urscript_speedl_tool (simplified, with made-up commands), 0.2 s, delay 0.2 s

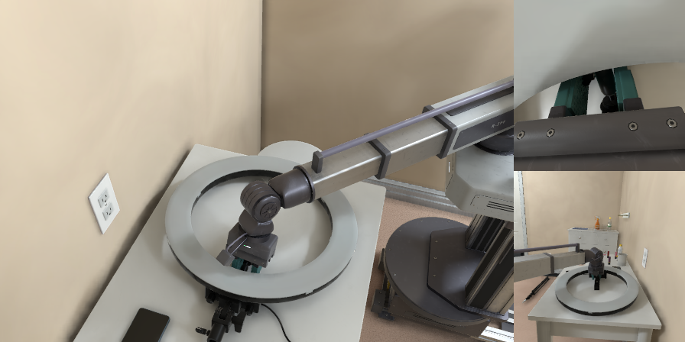R -19 895 559, -17 93 -32, -91 -2 41, 31. Camera 1680, 0 72 70, 100 -1 0

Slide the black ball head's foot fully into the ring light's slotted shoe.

speedl(in_tool([0.008, 0.001, -0.024, 0.00, 0.00, 0.00]), a=5)
rq_move(255)
